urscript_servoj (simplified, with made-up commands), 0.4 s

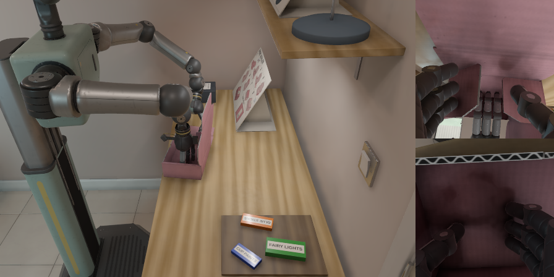R joints 86 6 -114 96 -66 -7 102, 428 14 21, 1 0 -100, 21 98 0, 47, tips 0 -33 145, 23 32 146, 0 31 147, -23 31 147. L joints 75 57 -107 89 -46 35 -69, 460 218 42, -18 -68 -71, 97 -24 -1, 60, tips 0 40 145, 23 -38 146, 0 -38 147, -23 -40 147. Torso joints 773. Base. Camera 470 -1100 903, 4 82 -57, 100 -7 -4
right: servoj([1.4952, 0.1017, -1.9935, 1.6787, -1.1494, -0.1282, 1.7806])
right: rq_move(161)
right: set_thumb([0.000, -0.033, 0.145])
right: set_index([0.023, 0.032, 0.146])
right: set_middle([0.000, 0.031, 0.147])
right: set_ring([-0.023, 0.031, 0.147])
left: servoj([1.3100, 0.9975, -1.8663, 1.5581, -0.7999, 0.6112, -1.1980])
left: rq_move(135)
left: set_thumb([0.000, 0.040, 0.145])
left: set_index([0.023, -0.038, 0.146])
left: set_middle([0.000, -0.038, 0.147])
left: set_ring([-0.023, -0.040, 0.147])
set_torso([0.773])
set_base([0.000, 0.000, 0.0000])

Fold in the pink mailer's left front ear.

right: servoj([1.4765, 0.0814, -2.0043, 1.6439, -1.1537, -0.1315, 1.7761])
right: rq_move(139)
right: set_thumb([0.000, -0.035, 0.146])
right: set_index([0.023, 0.043, 0.149])
right: set_middle([0.000, 0.041, 0.148])
right: set_ring([-0.023, 0.035, 0.148])
left: servoj([1.2892, 0.9307, -1.8164, 1.6796, -0.7794, 0.4263, -1.0573])
left: rq_move(133)
left: set_index([0.023, -0.038, 0.147])
left: set_ring([-0.023, -0.037, 0.146])
set_torso([0.771])
set_base([0.000, 0.000, 0.0001])
